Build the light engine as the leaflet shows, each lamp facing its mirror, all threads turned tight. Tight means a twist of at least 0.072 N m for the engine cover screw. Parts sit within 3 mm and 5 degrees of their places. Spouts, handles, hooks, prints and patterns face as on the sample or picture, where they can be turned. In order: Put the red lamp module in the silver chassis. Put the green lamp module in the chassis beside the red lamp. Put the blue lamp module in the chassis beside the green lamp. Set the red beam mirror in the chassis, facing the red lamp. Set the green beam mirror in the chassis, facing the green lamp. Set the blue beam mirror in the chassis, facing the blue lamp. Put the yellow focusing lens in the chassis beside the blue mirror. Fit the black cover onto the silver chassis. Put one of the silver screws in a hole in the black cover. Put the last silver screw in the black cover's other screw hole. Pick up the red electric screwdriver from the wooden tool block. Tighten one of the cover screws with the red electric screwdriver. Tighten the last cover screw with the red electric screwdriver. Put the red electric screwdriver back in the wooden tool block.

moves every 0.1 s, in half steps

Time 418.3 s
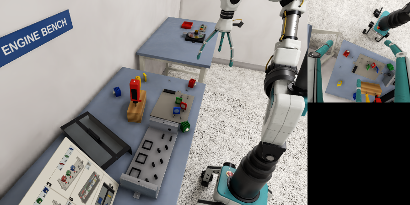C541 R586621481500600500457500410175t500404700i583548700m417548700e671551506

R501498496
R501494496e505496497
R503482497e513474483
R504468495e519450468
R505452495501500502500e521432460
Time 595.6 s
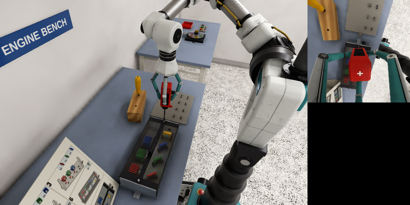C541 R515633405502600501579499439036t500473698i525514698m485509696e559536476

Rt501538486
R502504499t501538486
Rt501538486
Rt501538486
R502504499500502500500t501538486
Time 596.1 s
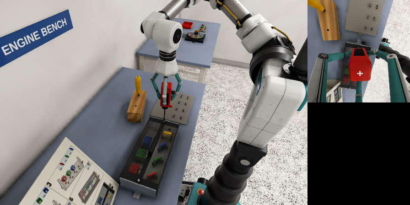C541 R515633405502600501579499439036t500473698i525514698m485509696e559536476

Rt501538486m523483490
Rt501538486
Rt501538486
Rt501538486
Rt501538486
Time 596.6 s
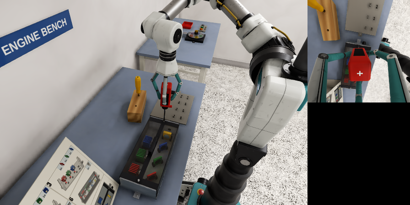C541 R515633405502600501578499438036t500473698i524514698m485509696e559536477

Rt501538486
Rt501538486
R501504498501502498500t501538486
Rt501538486
Rt501538486
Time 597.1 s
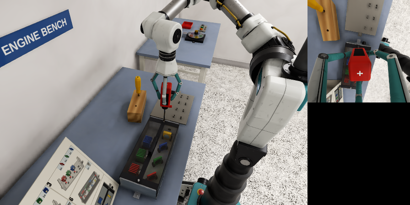C541 R515633405502600501578499437036t500473698i524514698m485509696e559537476

Rt501538486
Rt501538486
R503504497t501538486
Rt501538486
Rt501538486
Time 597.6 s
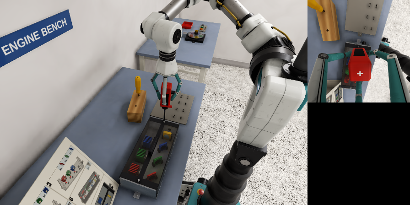C541 R515633405502600501578499437036t500473698i524514698m485509696e559537476

R502504499502502501500t501538486
Rt501538486
Rt501538486
Rt501538486
Rt501538486
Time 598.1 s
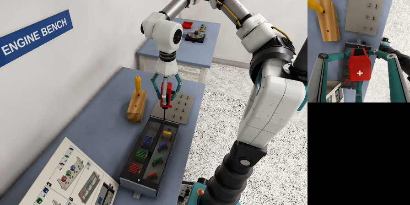C541 R515633405502600502577500437036t500473698i525513698m485510696e559536476

Rt501538486m522483490
R501496498t501538486
Rt501538485m520481490
Rt502538485i452465472
Rt502538485i450466472m517479490
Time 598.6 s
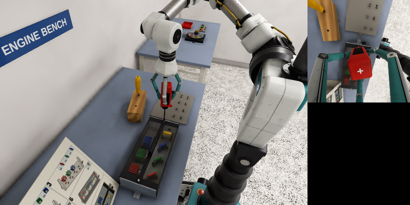C541 R515633405502600501578499437036t500473698i529510698m489511696e559536476

Rt502538485i450467472
R501494496t502538485m517478490
R500476492t502539485
R497456481t502539486i450467472m517478490
R485446448t502539485i448466470
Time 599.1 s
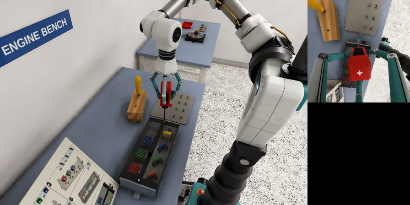C541 R515632405502600501578499437036t500473698i527512698m487509696e559536476

R474446412i450474476m537478479
R465470385i455471478m542480477
R456484372t500539485i459468478m544481476e423480404
R457492370i458465477e424486398
R459494371e429492396
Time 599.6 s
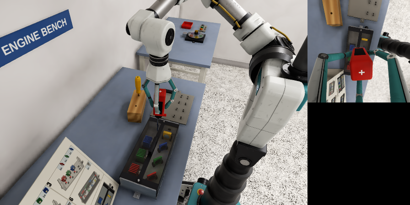C541 R506624380503600502577499437035t500474697i527514699m488511696e545530458

R461496371t500537486i453466474m538478478e435500397
R458498372i449468473m534477480e440504394
R458498372i447470473m532477482
R459500371
R462502374
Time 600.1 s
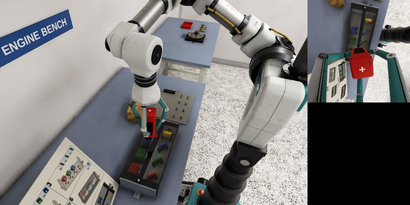C541 R497625354503600502577499437035t500474697i528513699m489511695e531531434

R463504378
R466506391
R471508407i449468472m533477481
R480514430
R488516453
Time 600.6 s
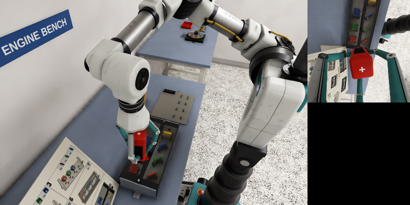C541 R490627333503600502577499437035t500474697i528512699m489511695e524535413

R494514476
hold
R501500498
Rm532476482
hold
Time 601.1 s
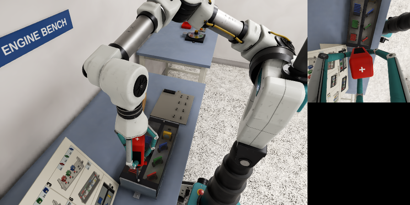C541 R489629331502600502577499437035t500474697i528512699m489511695e523537410

hold
hold
hold
R504496501
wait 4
R501500496502500499500
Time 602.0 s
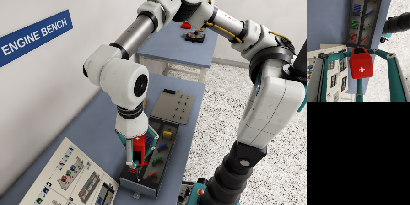C541 R490629332502600502577499437035t500474697i528512699m489511695e523537410

R500504494505500497500
R499508489507500496500i449467471m531476482
R499508489507500496500
R500508494
R501508496
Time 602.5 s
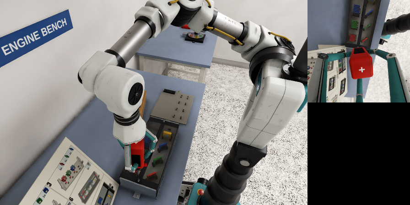C541 R489631330505600506577500437035t500474697i528512699m489511695e522539406

R502510499
R502510499
R502508499
R502496499
R502496501
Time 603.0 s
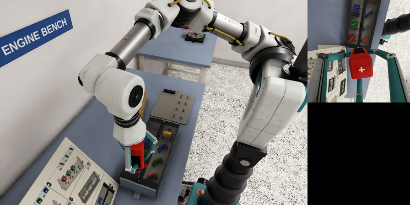C541 R489632330505600506577500436035t500474697i528512699m489511695e522539405

Rm530477483
hold
hold
hold
R502500499
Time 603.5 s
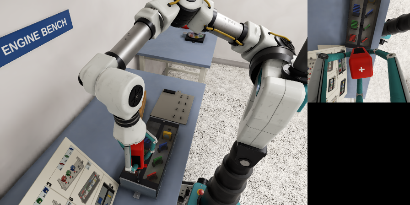C541 R489632330505600506577500437035t500474697i528512699m489511695e522539406

hold
R502504499
hold
R500506500
hold
R502508501t500538486i449466471m529477485
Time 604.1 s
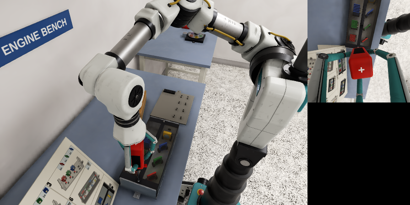C541 R489632331505600506577500436035t500474697i528512699m489511695e522539405

hold
R502508499
R502508499502502501500
hold
hold
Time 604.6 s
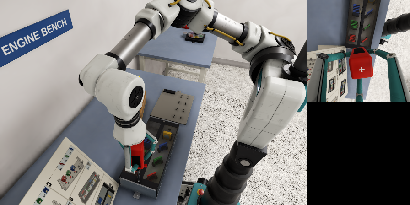C541 R489632330505600506577500436035t500474697i528512699m489511695e522539405

hold
hold
hold
R501506498500500500500
hold
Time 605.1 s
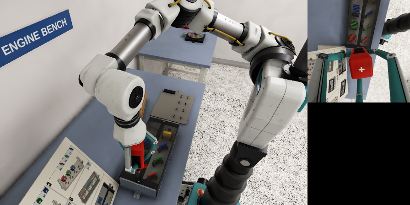C541 R489633330505600506576500436035t500474697i528512699m489511695e522539405

hold
R502506501
hold
hold
R502506499i449466469m528477485
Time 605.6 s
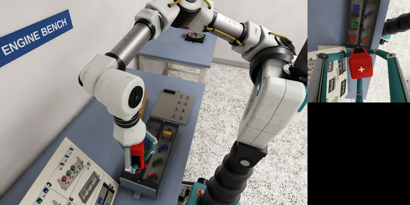C541 R489633331505600506576500436035t500474697i528512699m489511695e522540405

R502506499500502500500
hold
hold
hold
Rt500538486i450466470m528478486
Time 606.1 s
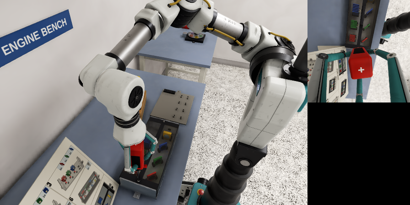C541 R489633330505600506576500435035t500473697i528512699m489510695e522540405

hold
hold
hold
hold
hold
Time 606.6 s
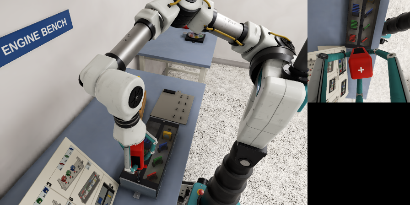C541 R489633330505600506576500435035t500473697i528512699m489510695e522540405

R502506499502502501500
hold
hold
hold
Rm527478487
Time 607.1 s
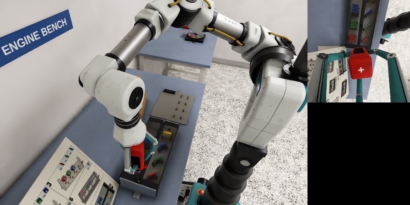C541 R489633330505600506575501434035t500473697i528512699m489510695e522539405

hold
hold
hold
hold
R502506501500502500500
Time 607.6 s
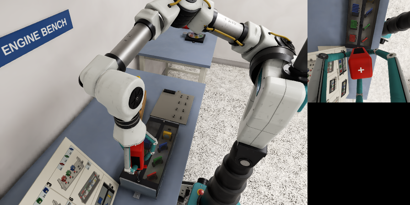C541 R489633330505600506575501434035t500473697i528512699m488510695e522539405

hold
hold
hold
hold
hold
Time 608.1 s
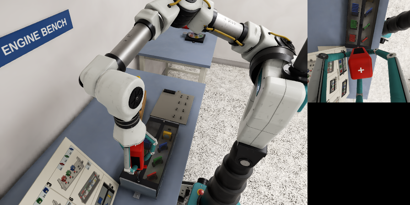C541 R489633330505600506575500434035t500473697i528512698m489511696e522540405

hold
R502496499500500500500
hold
Rm524477487
R502498501
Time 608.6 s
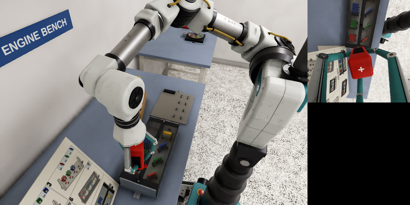C541 R489633330504600505575500434036t500473697i530510699m490511695e522539405

hold
R501488502
R502468509m523476487
R498450529
R496442567t500539485i446475474m532476479
R495460602502502501500i450473476m536478478
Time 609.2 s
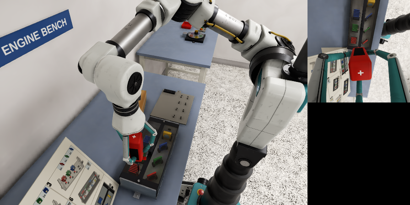C541 R488626337504600505575500434035t500474697i526514698m487510696e524536410

R490478626
R488488636501502498500t500537486i453468476m538478477
R490492636501502498500
R490496634
R488498634502502501500i451469475m536478479
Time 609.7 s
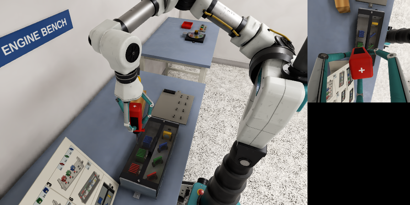C541 R486625365505600505574500433035t500474697i529513699m490511695e529534433

R488498634
R486498633502504501500
R489498632
R487500631
R487500631502502499500i449469474m534478480e545510577
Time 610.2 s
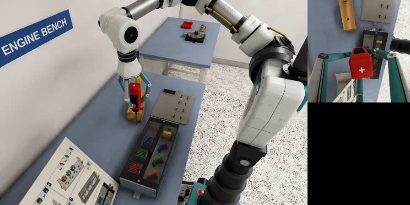C541 R483625394505600505573500431035t500474697i529512699m490512695e538536453

R487500631e545512572
R487500631502502499500e546514568
R488500627e545516564
R490504620i450468474e540518557
R490506605502502501500e535518547
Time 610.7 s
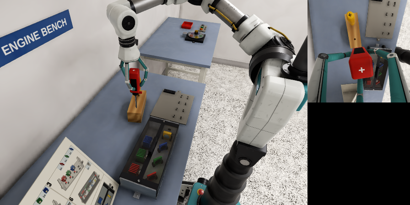C541 R480626422506600506572500430035t500474697i529512699m490512695e547539468

R493510585e525518536
R494516559e516518525
R497516534e508516517
R498510514e502512509
Re501506504
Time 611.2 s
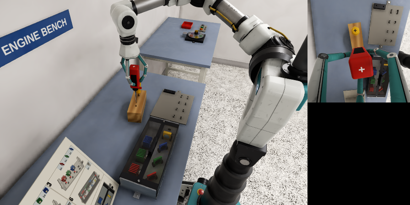C541 R479630433505600506571500430035t500474697i529512699m490512695e551542473

hold
hold
hold
Ri450468474m533478481
R502496494
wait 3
R501496496
R499500496498500499500
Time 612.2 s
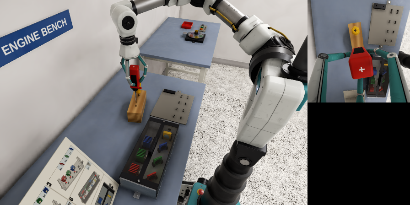C541 R479630433505600506571501430035t500474697i530511699m491512695e551542473

R498504493
R498508493498502499500
R498508493
R500510494499502502500i450467474m532478482
R501510496
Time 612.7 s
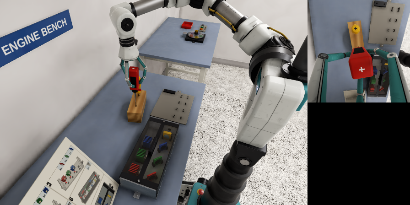C541 R479632432506600505571500429036t500474697i530511699m491512695e550543473

R501510496
R501510498
R501508496
hold
Ri448469473m530478483
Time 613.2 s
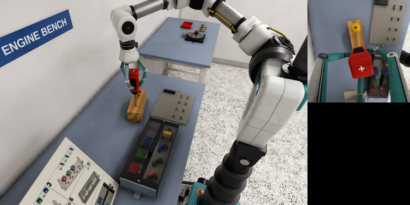C541 R478635432505600505571500429036t500474697i531510699m492512695e550545474

hold
hold
R501516498
R501534498
R501552498
R501556496
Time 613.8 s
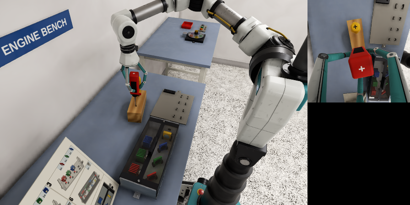C541 R478640432505600505571500429036t500474697i531510699m492512695e549547474

R501548496
R503536497i447469473m529477483
R501520498
hold
R501500496
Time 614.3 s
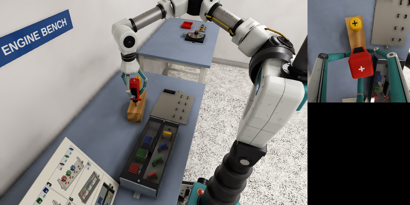C541 R479648432505600505571500429036t500474697i530511699m491512695e547551474

hold
hold
R501498496
R501502496e500500500
R501508498e498502499
R501510498
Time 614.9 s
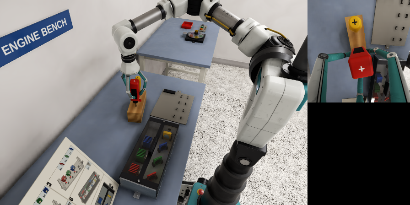C541 R479649432505600505571500429036t500474697i530511699m491512695e547551474

hold
R501496496
R501496498m528476484
hold
hold
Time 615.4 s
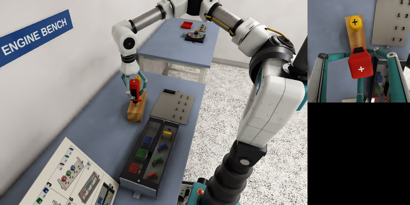C541 R478649432505600505571500429035t500474697i530511699m491511695e547551474

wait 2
R501498496t500531489i456474480m524481487
Rt500512497i482489495m509492496
Rt500499500i500500501m500500501
Rt500499500i501500500m499500500
Rt500499500i501501500m499501500
Rt500499500i501501500m498501500
Rt500495500i503503499m494502500
Rt500486501i507508499m480508502
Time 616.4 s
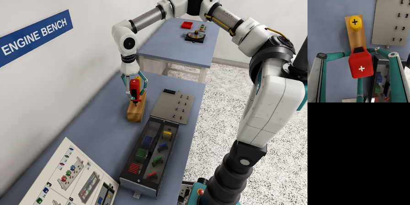C541 R478649432505600505571500429047t500468697i535514699m485514696e547551474

Rt500488502i505508500m479507503
Rt500494502i501505501m484505503
Rt500500501i497501501m493501502
Ri497500500m497500501
Rm498500500
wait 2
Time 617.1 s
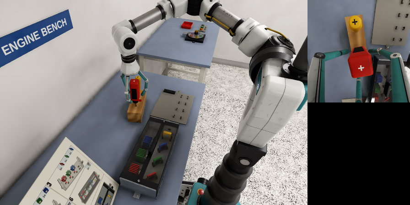C541 R478649432505600505571500429070t500459700i536521699m464520699e547551474

R502472499
R502442499
R501404496
R505382495
R517378490
